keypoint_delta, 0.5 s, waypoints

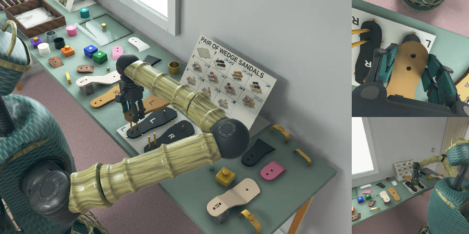R -166 1014 1058, 0 100 0, -65 0 76, 57. Base. Camera 1138, 0 70 71, 100 0 0

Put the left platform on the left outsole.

R499539499494500509508500492
